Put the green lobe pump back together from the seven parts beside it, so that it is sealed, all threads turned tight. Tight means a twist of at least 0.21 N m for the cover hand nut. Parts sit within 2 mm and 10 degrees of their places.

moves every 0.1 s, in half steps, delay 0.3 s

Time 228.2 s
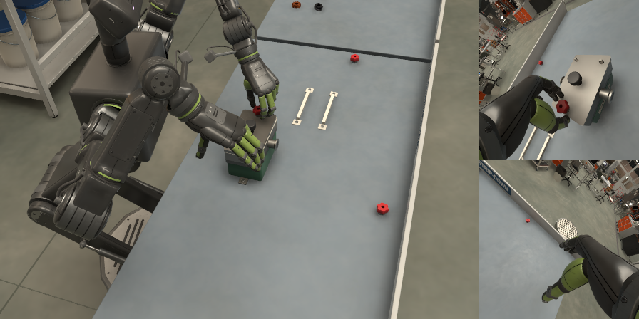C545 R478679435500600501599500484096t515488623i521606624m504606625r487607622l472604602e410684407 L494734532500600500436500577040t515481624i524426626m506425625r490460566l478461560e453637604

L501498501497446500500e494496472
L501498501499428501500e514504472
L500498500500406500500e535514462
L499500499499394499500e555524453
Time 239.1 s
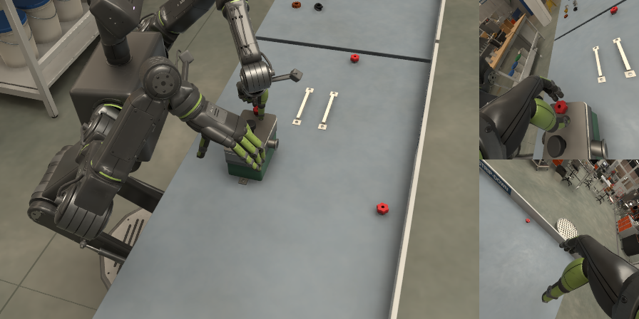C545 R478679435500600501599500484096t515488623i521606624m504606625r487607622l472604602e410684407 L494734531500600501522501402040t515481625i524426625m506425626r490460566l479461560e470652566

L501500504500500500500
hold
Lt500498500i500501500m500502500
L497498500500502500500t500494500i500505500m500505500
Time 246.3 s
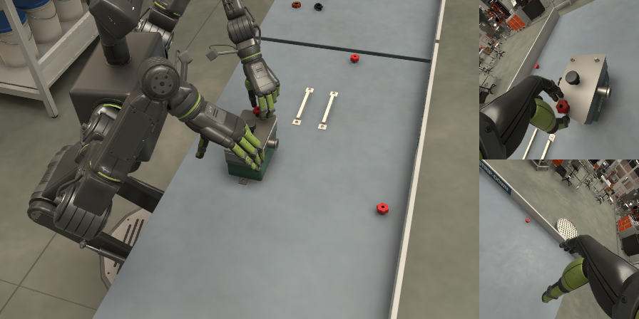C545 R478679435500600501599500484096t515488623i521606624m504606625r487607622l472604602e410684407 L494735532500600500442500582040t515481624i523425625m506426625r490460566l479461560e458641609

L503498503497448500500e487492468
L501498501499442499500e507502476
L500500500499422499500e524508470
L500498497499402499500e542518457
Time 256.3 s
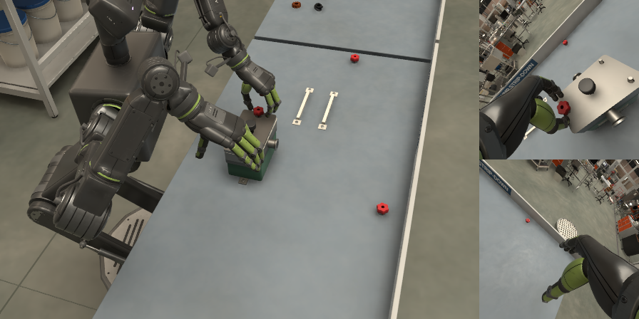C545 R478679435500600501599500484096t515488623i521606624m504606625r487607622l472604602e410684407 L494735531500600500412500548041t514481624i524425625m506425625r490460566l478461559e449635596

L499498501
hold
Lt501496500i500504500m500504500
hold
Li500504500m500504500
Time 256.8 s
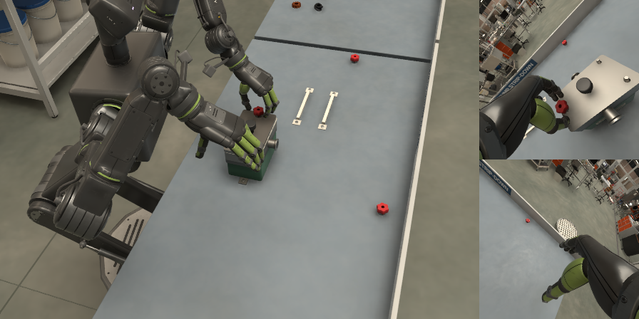C545 R478679435500600501599500484096t515488623i521606624m504606625r487607622l472604602e410684407 L493735531500600500412500548041t514481624i524425625m506425625r490460566l478461559e450635597

Lt500497500i500504500m500504500
Li500504500m500504500
Lt500497500i500504500m500504500
Li500504500m500499500
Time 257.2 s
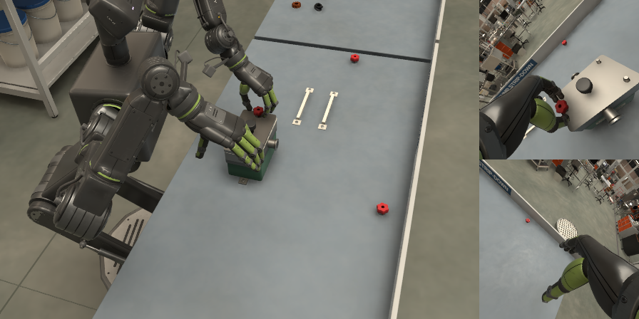C545 R478679435500600501599500484096t515488623i521606624m504606625r487607622l472604602e410684407 L493735531500600500412500548032t515477624i523430625m506430625r490460566l478461559e450635597

Lt500497500i500499500m500499500
Lt500497500
hold
Lt500496499i500503499m500503499
Lt501486496i499509498m500508497r500500498l501500498
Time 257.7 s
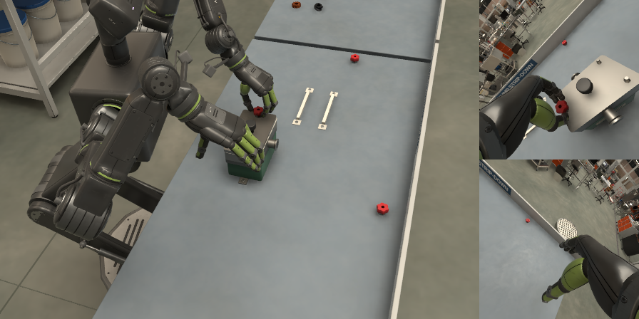C545 R478679435500600501599500484096t515488623i521606624m504606625r487607622l472604602e410684407 L493735531500600500412500548028t515474624i524432625m506431625r490460566l478461559e450635597

Lt501483495i499510498m500509497r500500497
Lt501481495i499511498m500510497l501499497
L500498503500504500500t501480494r500500497
L500498503501516501500t502479493i498511497m499511496r500500497l500500498e521512527
L499500501501532501500t501478493i498512497l500500498e541528555
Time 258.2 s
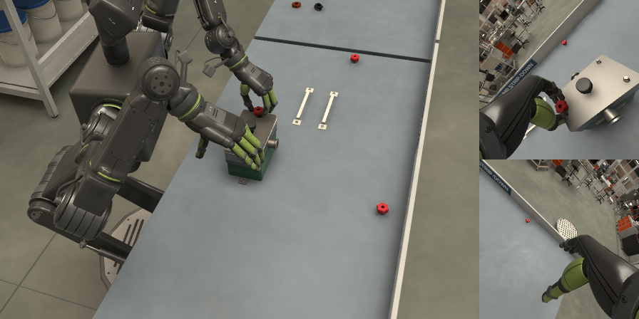C545 R478679435500600501599500484096t515488623i521606624m504606625r487607622l472604602e410684407 L493735531500600500412500548024t516472624i524434625m506433625r490460563l479460557e450635597

L499500501499550501500r500500497l500500498e563552585
L499500501499564501500e578578603
L499502501501568501500r500499497l500499498e581600600
L497502500501570501500e577614584
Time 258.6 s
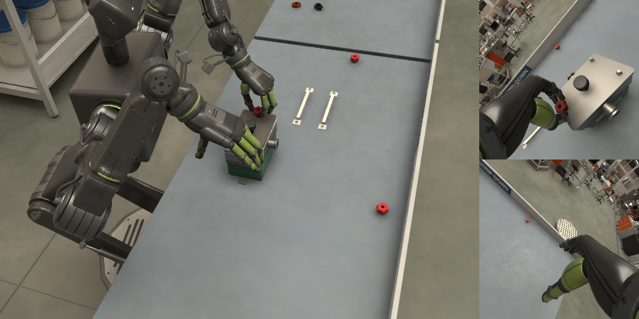C545 R478679435500600501599500484096t515488623i521606624m504606625r487607622l472604602e410684407 L493735531500600500426500567023t515471624i524435625m505433625r490460560l479460554e458641608

L497500500501572501500t502475491i498512496m501512496l500499498e572622566
L497500500499574501500t504470488i498514495m501515495r499499498e565626545
L497500497499580501500t504468487m500515494e562628519
L497500497501586501500r499499499e561622493
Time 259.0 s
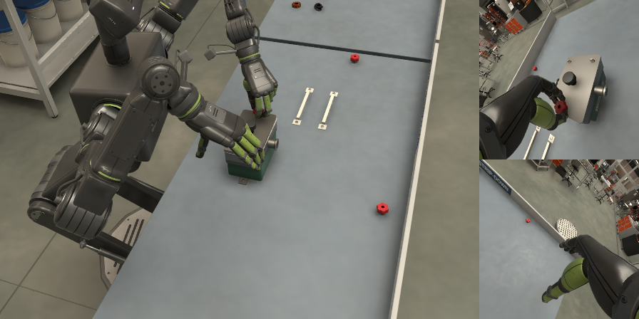C545 R478679435500600501599500484096t515488623i521606624m504606625r487607622l472604602e410684407 L493734532500600500468500595022t515472624i524436625m505433624r490459558l478459552e475665627

L499500499501594501500r500498499e555602467
L499500499499606501500
L500498497499612501500
L500498497501612501500e539518406
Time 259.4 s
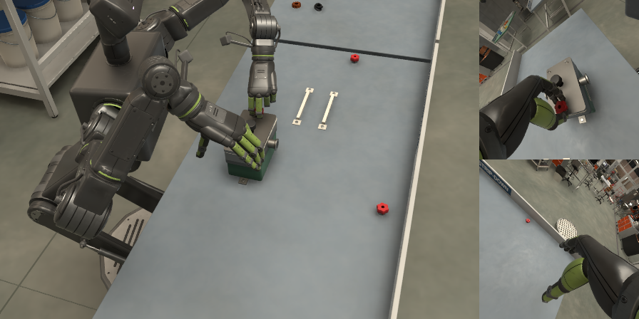C545 R478679435500600501599500484096t515488623i521606624m504606625r487607622l472604602e410684407 L494735533500600501530499596021t516472624i524436625m505434624r490458556l478459551e487690627

L500498497501612501500
L500498497501612501500t498469487i497515495e524494394
L500496497501612499500
L499496499501610499500t493470487i497518494m501513495e505474404
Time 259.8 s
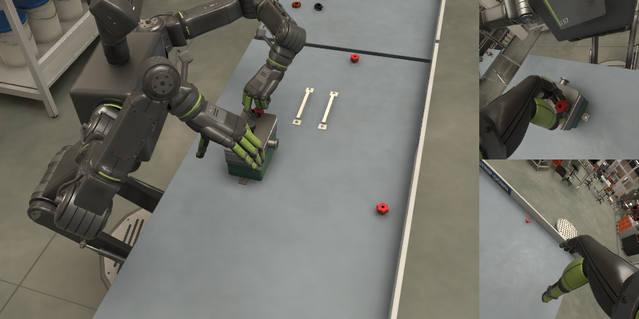C545 R478679435500600501599500484096t515488623i521606624m504606625r487607622l472604602e410684407 L495735533500600500590500543021t521470624i524435625m505435624r490457556l478459551e496697609

L499496501503600500500e493450425
L501496504501584499500t490472488i498520493m501511495e487442439
L503496506501566499500e484448459
L503496506501550499500t490472488m501512495e484454468
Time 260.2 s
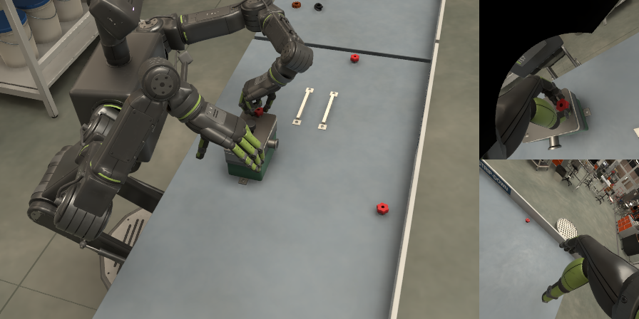C545 R478679435500600501599500484096t515488623i521606624m504606625r487607622l472604602e410683407 L494735531500600500594500466020t524469623i523432626m504436624r490457556l478459551e497691589

L500496503500530500500
Lt497472488m501515494
hold
hold
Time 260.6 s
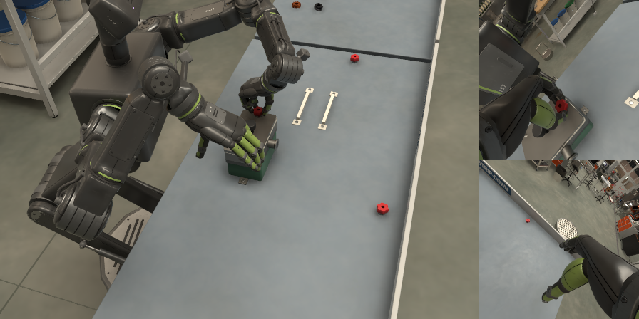C545 R478679435500600501599500484096t515488623i521606624m504606625r487607622l472604602e410683407 L495735532499600500575501433021t515470623i524433625m505433625r490457556l478459551e494683583

Lt498482494i498511497m501509497
Lt500497499i500502499m500502499
Lt500502500i500498500m500498500
Lt500503500i500496500m500496500
Lt499509500i500492500m500492500r500501501l500501501
Lt499512500i500491500m501490500r500501502l500501504
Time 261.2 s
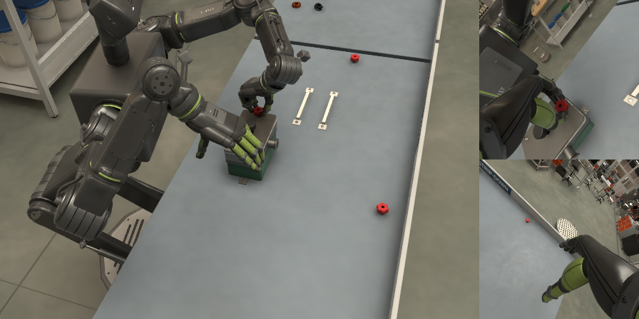C545 R478679435500600501599500484096t515488623i521606624m504606625r487607622l472604602e410683407 L495735532499600500574501433025t516471624i524432625m505432625r490457556l478459551e494683583

Lt500509501i500495500m501493500r500502506l500501503
Lm501498500r500501504l501501506
Lm501501500r500503504
Lr500501505l501501504
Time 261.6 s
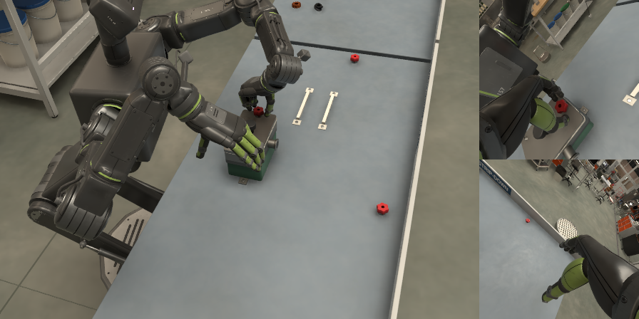C545 R478679435500600501599500484096t515488623i521606624m504606625r487607622l472604602e410684407 L495735532500600500574500433045t515482624i524423625m505422625r490458558l478460554e494683583

Lm500501500l500500502e497492494
Lr500499503l500500501
L499490501500496500500
L500476503500488500500r500500501
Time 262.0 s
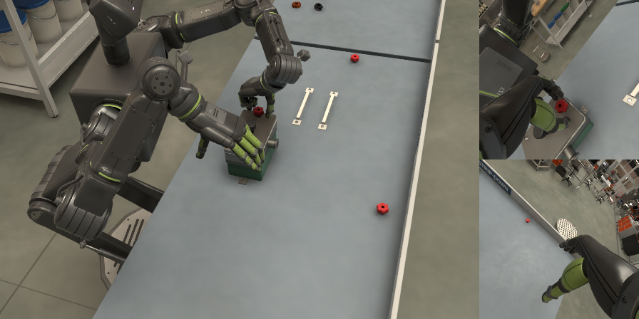C545 R478679435500600501599500484096t515488623i521606624m504606625r487607622l472604602e410684407 L495735532500600500574500433045t515483625i524423625m506423625r490460565l479461559e494682583

L507464510499470499500
L524464524499440499500e496482541
L543472537499414499500e496488564
L555488546499402499500e498500576
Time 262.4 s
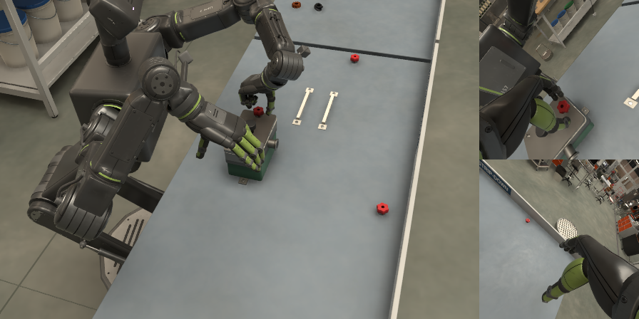C545 R478679435500600501599500484096t515488623i521606624m504606625r487607622l472604602e410684407 L496730532500600500581500442045t515483625i524424625m506423625r490460566l478461559e493680585

L560500548500400500500e495508582
L560506548500398500500e489508585
L560514548499398499500e483510591
L558518549499398499500e482528595
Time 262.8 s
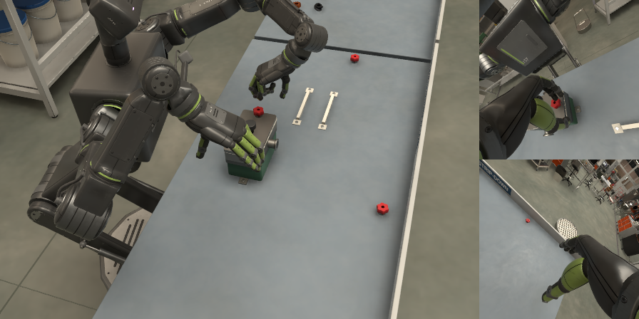C545 R478679435500600501599500484096t515488623i521606624m504606625r487607622l472604602e410684407 L507728541500600500600500508045t515483625i524424625m506423625r490460566l478461559e493680601

L557520548499398499500e479540595
L558522546500398497500
L558520546501398499500
L558520546500398500500e459500567
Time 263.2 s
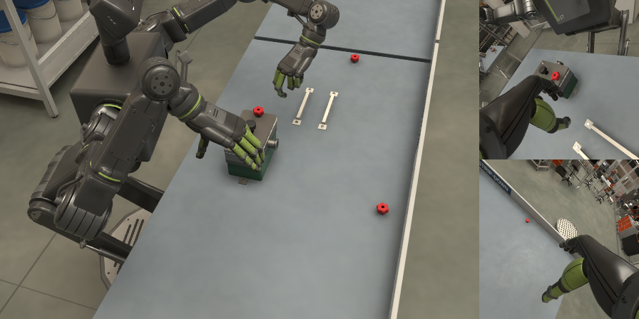C545 R478679435500600501599500484096t515488623i521606624m504606625r487607622l472604602e410684407 L521732551500600500564500576045t515483625i524424625m506423625r490460566l478461559e489685621

L558522546499398499500e458490557
L560522548500396497500e461480543
L558520546501398499500e466470526
L557518545501402499500e476460507
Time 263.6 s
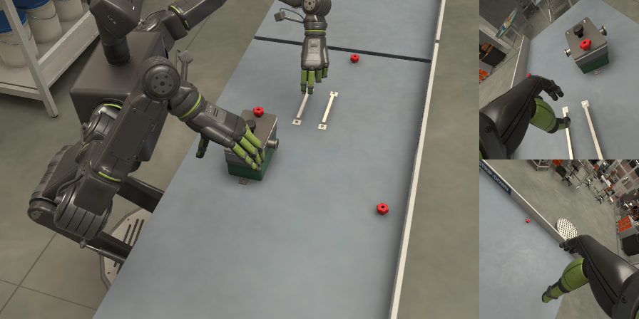C545 R478679435500600501599500484096t515488623i521606624m504606625r487607622l472604602e410684407 L534737562499600500492500600045t515483625i524424625m506423625r490460566l478461559e481686636

L555518544503406497500e484448487
L551518542503412497500e494444469
L548516539501416499500e505464466
L551514539501412499500e520496472
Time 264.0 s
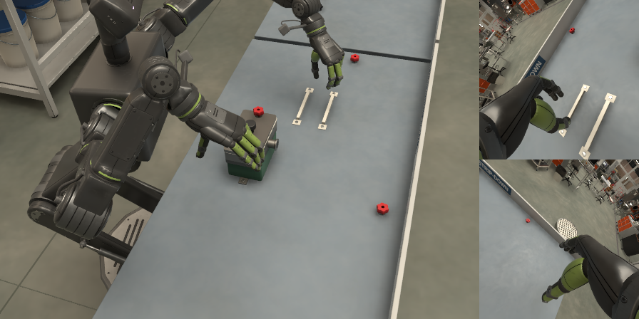C545 R478679435500600501599500484096t515488623i521606624m504606625r487607622l472604602e410684407 L547742571499600500426499567045t515483625i524424625m506423625r490460566l478461559e475678638

L557518542503406497500e535526473
L558520544503402497500e547546467
L561518546503398497500e555558453
L561518546504398499500e556550432
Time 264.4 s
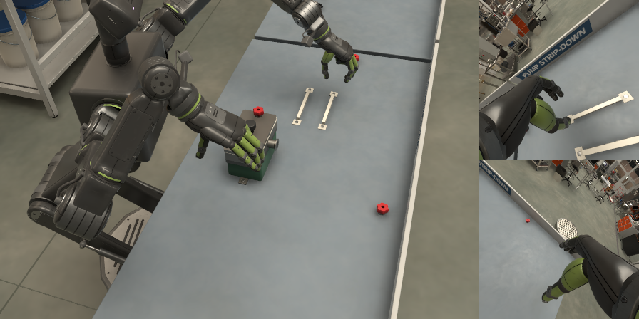C545 R478679435500600501599500484096t515488623i521606624m504606625r487607622l472604602e410684407 L559746580499600499400499507045t515483625i524424625m506423625r490460566l478461559e479676632

L558518544503400500500e555536408
L547514535501416499500e548530406
L533510524503438500500e532530419
L517504514503462500500
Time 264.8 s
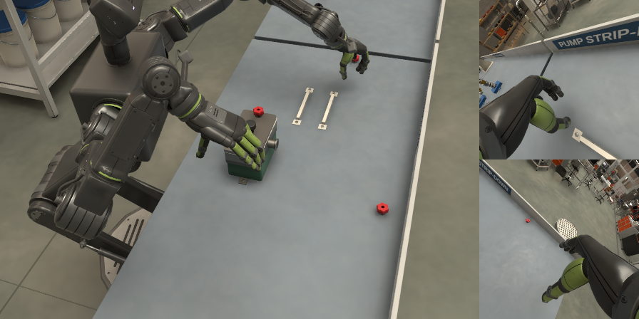C545 R479679435500600501599500484096t515488623i521606624m504606625r487607622l472604602e410684407 L572751590500600499423499436045t515483625i524424625m506423625r490460566l478461559e490687618

L506500506501484499500
hold
hold
hold
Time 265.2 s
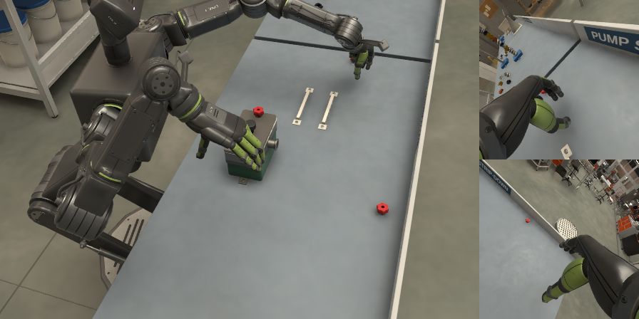C545 R478679435500600501599500484096t515488623i521606624m504606625r487607622l472604602e410684407 L577753593500600499447499415045t515483625i524424625m506423625r490460566l478461559e495691607

R499498501 B500498497
B501494487
B501487472
B502480457
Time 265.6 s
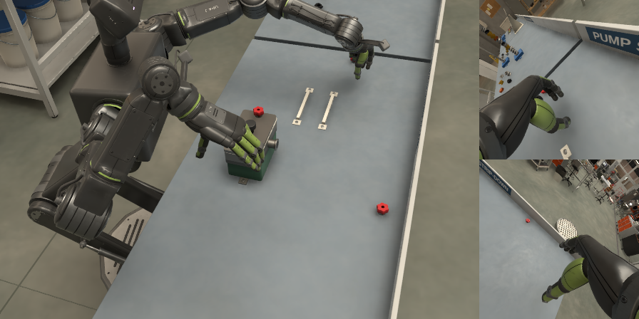C545 R478679435500600501599500483096t515488623i521606624m504606625r487607622l472604602e409684407 L578753593500600499446500416045t515483625i524424625m506423625r490460566l478461559e495691606

B502474446
B502469438
L496496499 B502466432
B502466429
